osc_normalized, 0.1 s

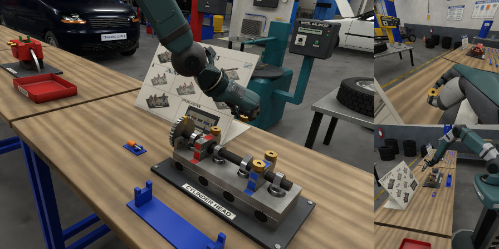R 591 -459 989, 58 8 -81, 15 -99 0, 9, tips 15 30 124, 16 63 126, 6 45 63. Base. Camera -38 -678 1279, 76 48 -45, 56 -82 7

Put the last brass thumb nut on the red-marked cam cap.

[-0.126, 0.016, 0.036, -0.003, -0.003, -0.029, 1.00, 0.000, 0.000, 0.000, 0.000, 0.000, 0.000, 0.000, 0.000, 0.000, 0.000, 0.000, 0.000]
